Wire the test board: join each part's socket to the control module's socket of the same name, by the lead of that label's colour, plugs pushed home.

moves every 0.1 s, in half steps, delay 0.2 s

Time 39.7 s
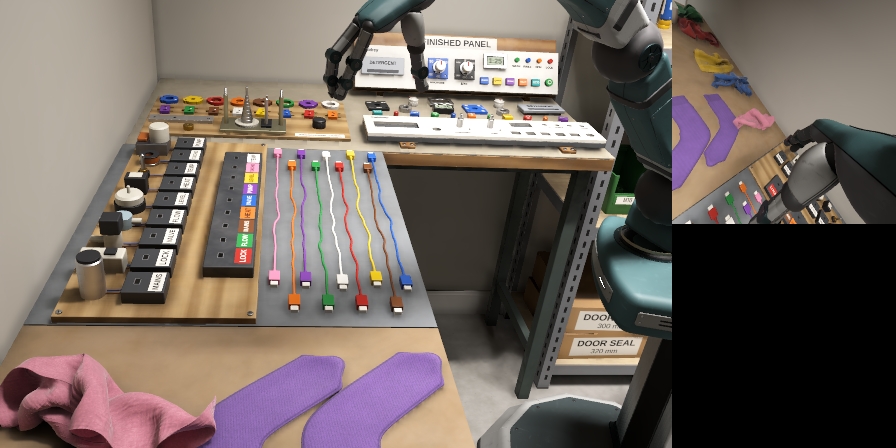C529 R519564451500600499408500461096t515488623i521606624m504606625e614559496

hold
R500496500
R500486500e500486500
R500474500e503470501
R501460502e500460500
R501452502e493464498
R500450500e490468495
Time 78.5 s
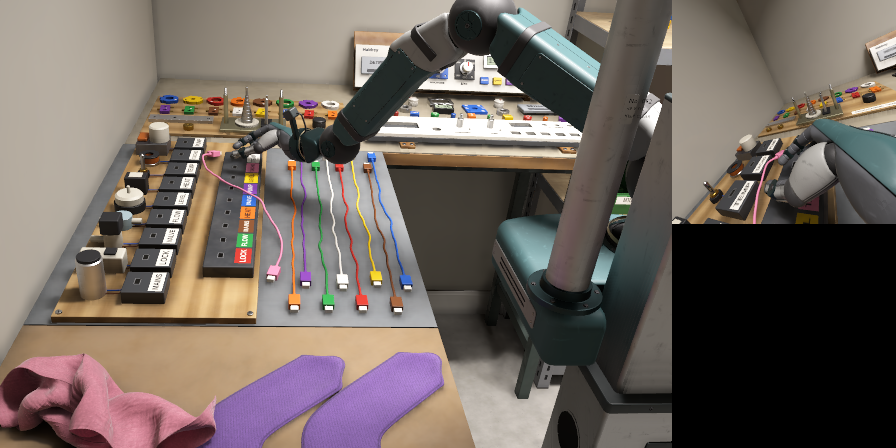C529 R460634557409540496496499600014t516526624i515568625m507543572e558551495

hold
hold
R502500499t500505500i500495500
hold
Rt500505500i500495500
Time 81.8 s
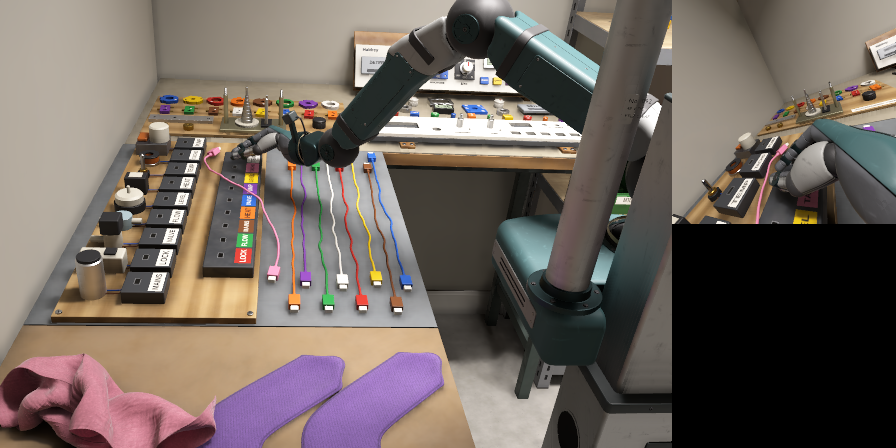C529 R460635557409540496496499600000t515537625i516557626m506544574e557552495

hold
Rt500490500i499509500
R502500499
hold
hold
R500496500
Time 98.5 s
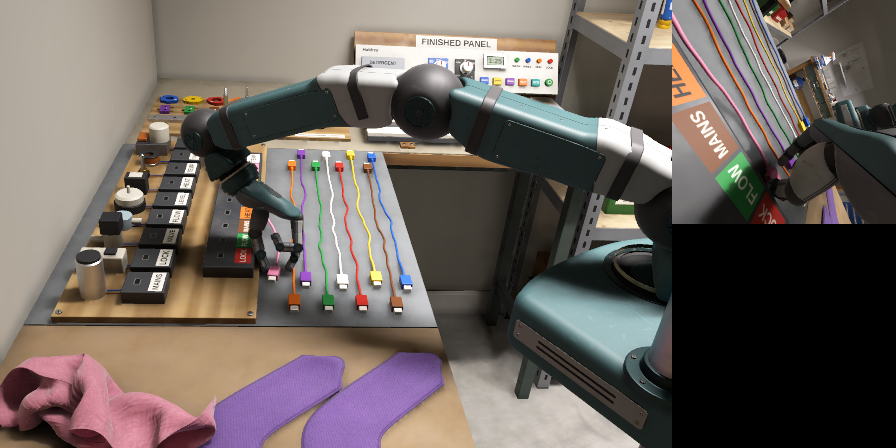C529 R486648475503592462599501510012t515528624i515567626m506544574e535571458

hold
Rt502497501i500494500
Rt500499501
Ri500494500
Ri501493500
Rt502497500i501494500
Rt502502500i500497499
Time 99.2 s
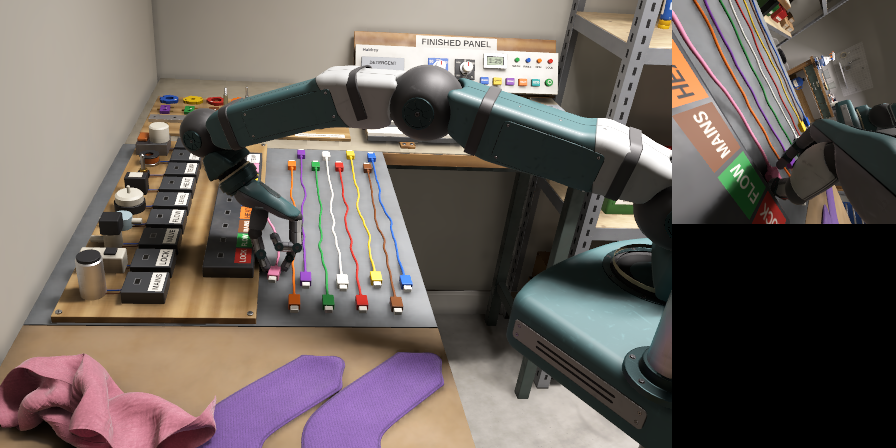C529 R486648475503592462599501510007t513530624i516560626m506544574e535571458

Rt502508498i501493497m500500498
Rt502509498i501492497m500500497
Rt502509498i501491497
R500502500500500500500t502507499i501492498m500500497
Rm500500497
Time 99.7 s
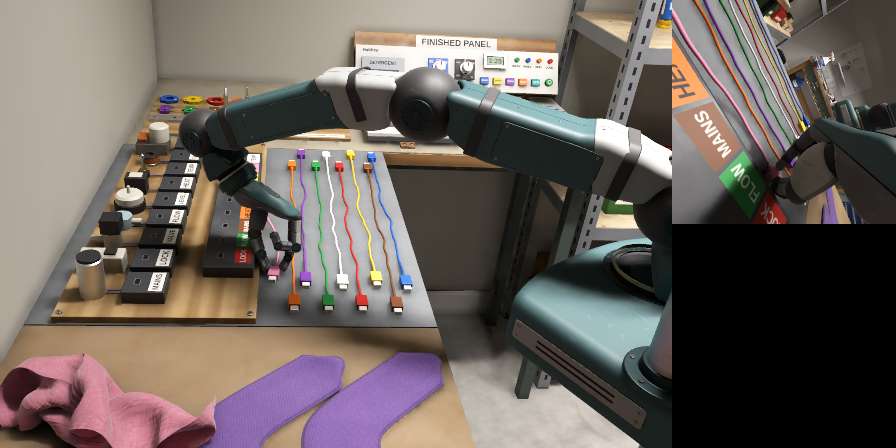C529 R485648475504592462599500510005t514532624i516559626m506544572e535572458

hold
hold
R500500500t501503499i501496499
R500498500t500500499i500501500m500500501
Rt500498500i500502500
Rt500496500i499504500
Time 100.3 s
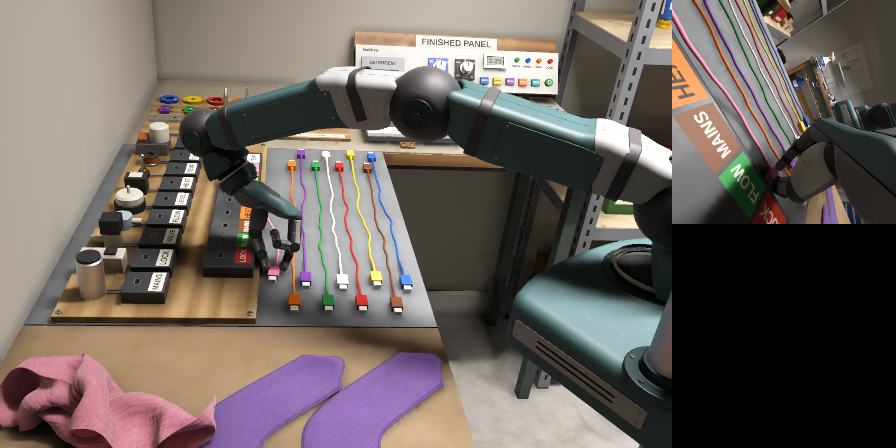C529 R485648475503592462599500510005t513531624i516559626m506544569e535571458

Rt500492500i499510499m500500501
R500498500t501491500i499508499m500500502
R499488498t502491501i500505500m500499503
R498476494t502490501i500501500m500500502
R499462492t502491501m500500501
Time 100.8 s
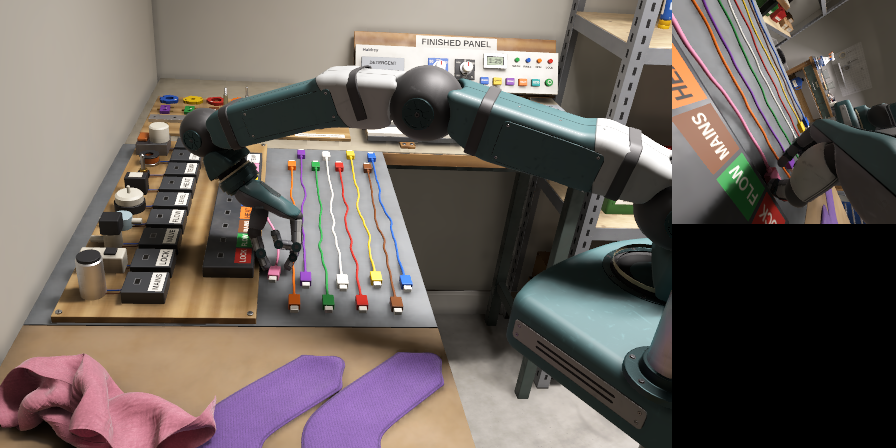C529 R486647475504592462599500510012t513529623i515567625m506544571e535571458

R501456491t501496501m500500501
R500470496t500503500
R501490497499500498500t500506500
Rt499506500
R500500500
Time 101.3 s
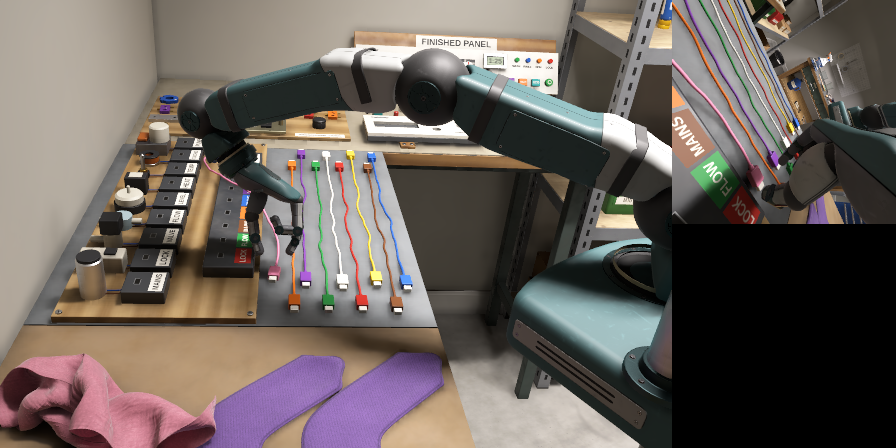C529 R486639474504593462599500511020t516521625i515568625m506544574e536566457

hold
R500504500
R497520503503502501500
R496538508504504500500
R496538508
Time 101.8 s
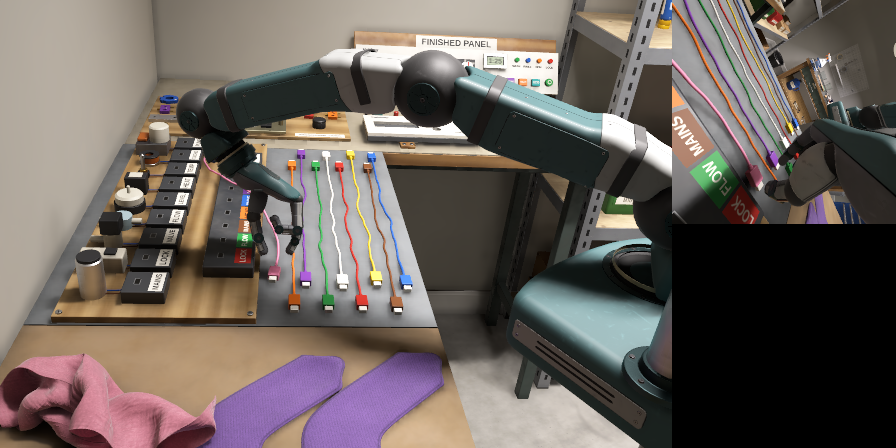C529 R486640474504593462599500511015t515526625i515568625m506544574e536567457

R499530503
R500522500
R500522500
R497518499500500500500t503496500
Rt503493500
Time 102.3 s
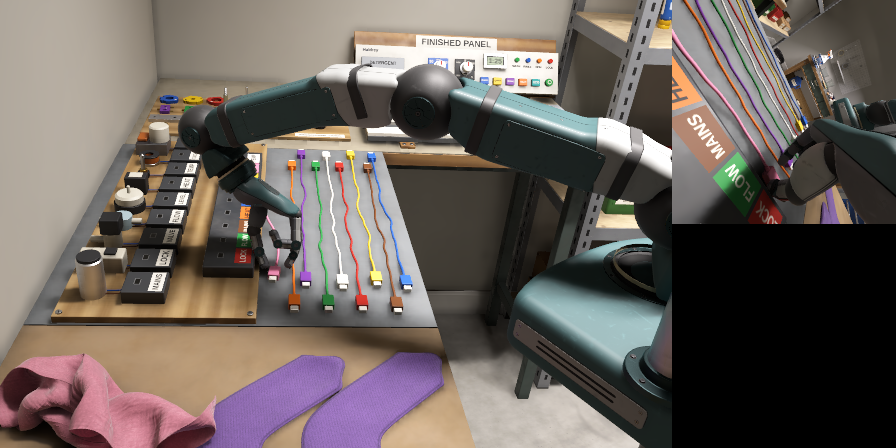C529 R485647475503593464600500509010t513531624i515568625m506544574e535571458

R496506495t505492501
Rt505491501
Rt506489502
R497504499
R498502501t506488502
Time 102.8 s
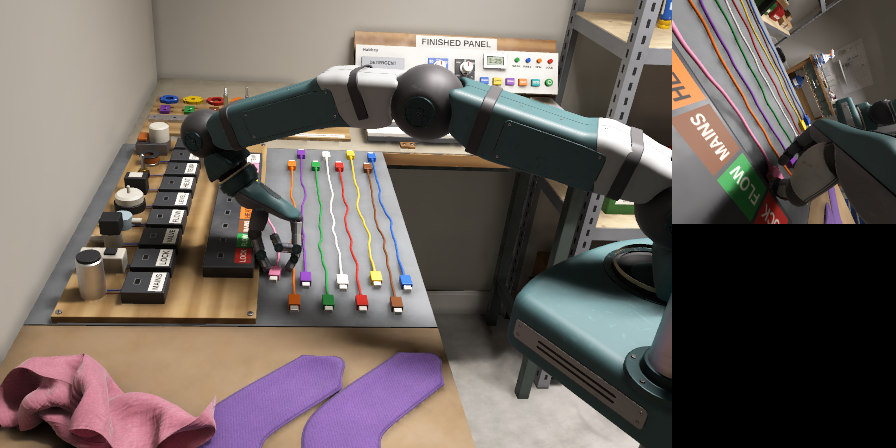C529 R486648475502593464600501509009t513532623i515568625m506544574e535571458

R498502501t506487502
Rt506487502
R496502501
Rt506488501
Rt503495501i500495500
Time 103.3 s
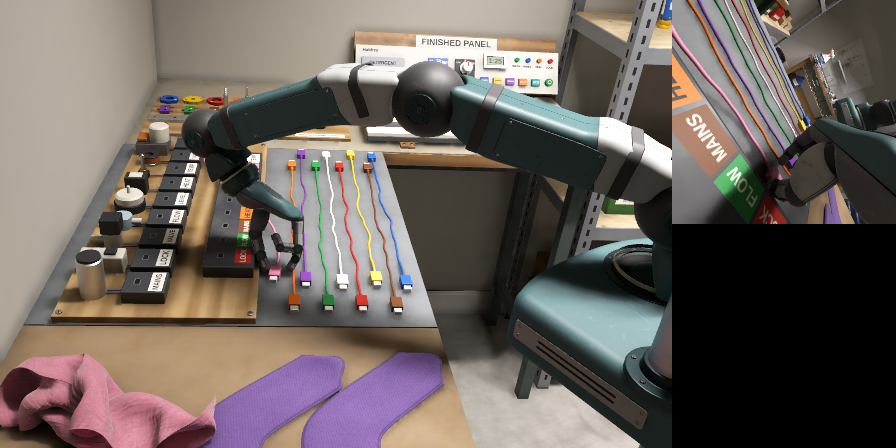C529 R486648475502593463600501509013t515528624i515568625m506544574e535570458

Rt501499500
Rt500499500i500495500
Ri500495500
Rt501497501i501495500
Ri500496500
Rt502503499i501495498
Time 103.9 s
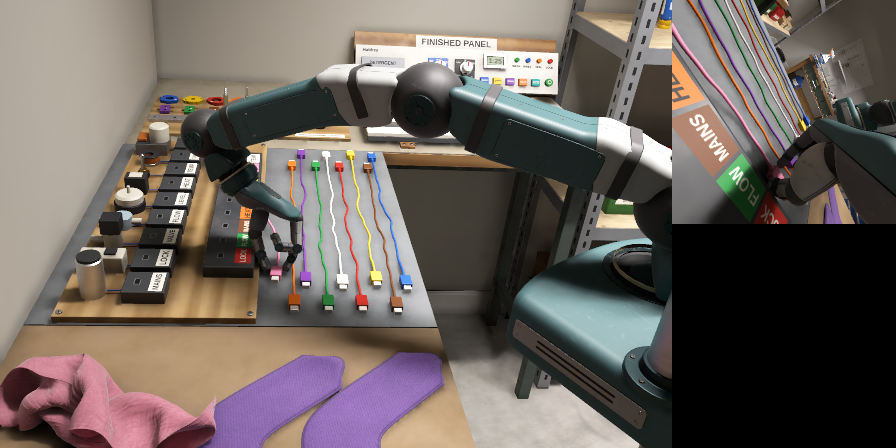C529 R486648475502593463600501509007t514531623i515562626m506544574e535570458

Rt502509498i501491497m500500497
Rt502513496i502487495
Rm500500497
Rt502513497i502487496m500500497
Rm500500497
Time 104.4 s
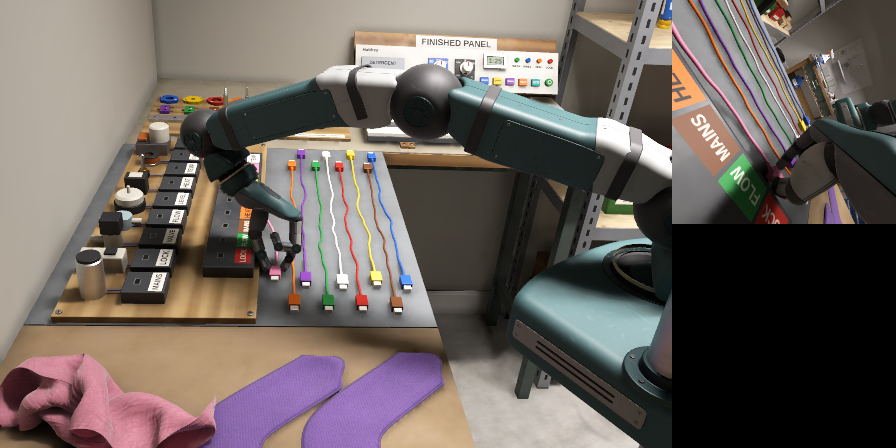C529 R486648475503593463600500509005t514532623i516559625m506544572e535571458

Rm500500497
hold
R500498500i502487495m500500497
R500490500
R500478500
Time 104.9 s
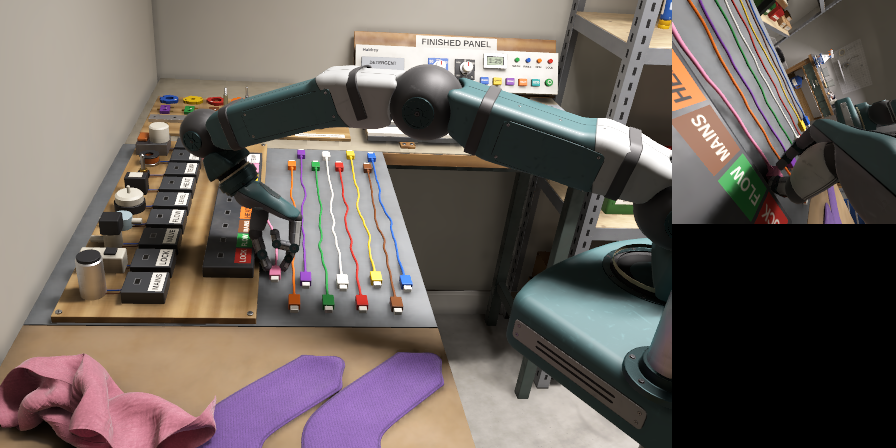C529 R485648475503593463600500508004t514533624i516559625m506544567e535571458

R500468500t503510497i502490497m500500497
R503452509500500506500t501500500i500500501
R506438521500498517500t501501500i500499500m500500499
R508432540500494530500t500498502i499504503m500499510
R509434554502490540500t500499502i499503503
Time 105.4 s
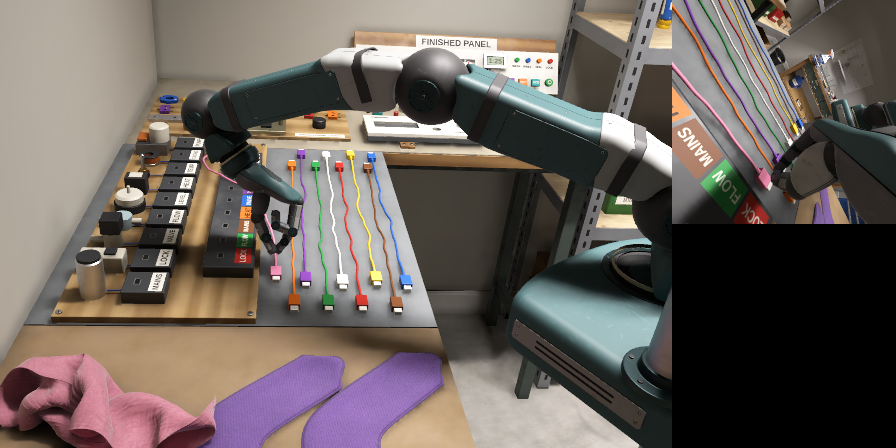C529 R486638478498593464599506509000t515540622i517550623m506544564e538561458

R509436560506488545500t500501502i499500502m500500508
R509444552507490538500t500503501i500497500
R503468526506494521500t500504500
Rt501507498i502492498m500500499
R497502499500500500500m500500497
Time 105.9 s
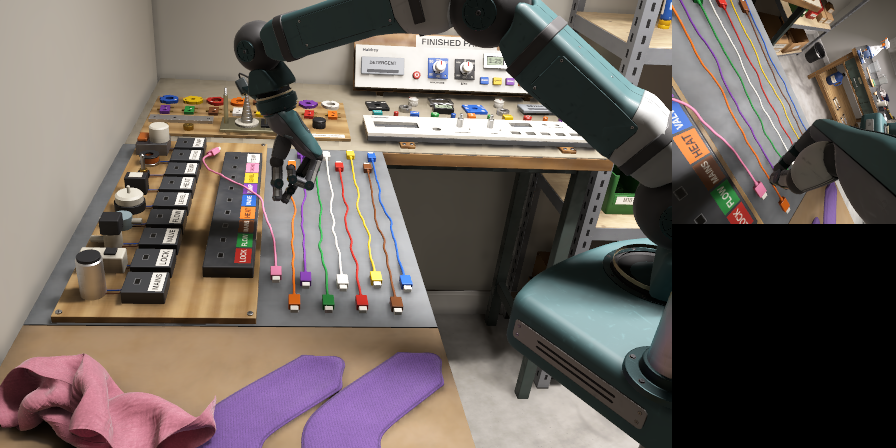C529 R487623491471589465591537518000t515540625i516552626m506544574e552538460

Rt501504498i501494498
Rm500500497
R501498491500492504500t500503499i500497499
R501498474497478510500t500498499i499504500m500500501
R504496454495460517500t500492500i499511500m500500503
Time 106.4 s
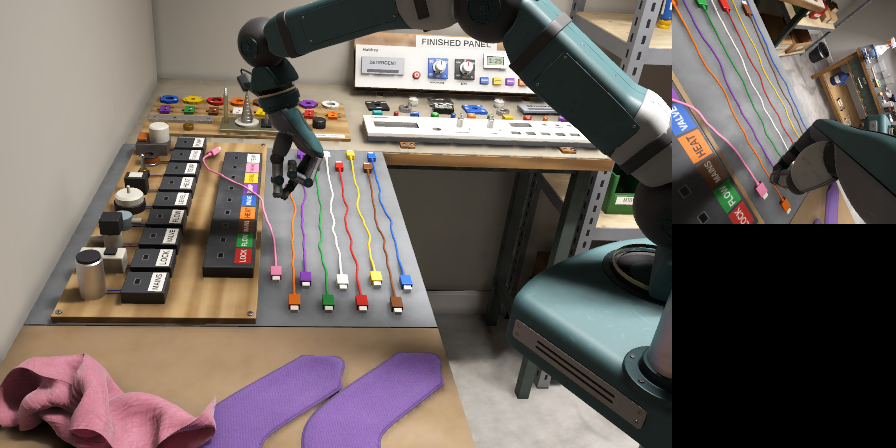C529 R487623491471589465591537519000t515540624i517551625m506544570e552538460

R506494434496442523500t500490500i498512500m500500504
R506492423495430527500t500493500i499509500
R505490421497426527500
R504492424499428526500t500499500
R502492425501426525500
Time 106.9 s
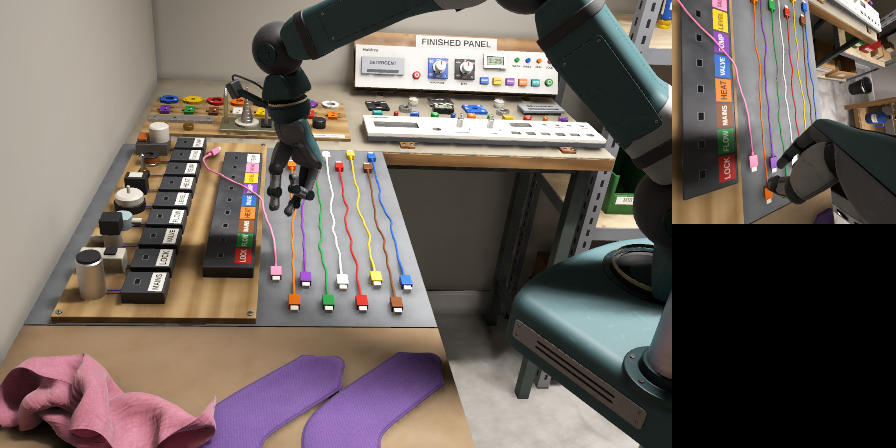C529 R488621474475582448564554555007t515531624i516563625m506544574e559527452

R501492423502424523500
R503490422504426522500
R501490423506426521500
R501490423508426521500
R501492423509426520500
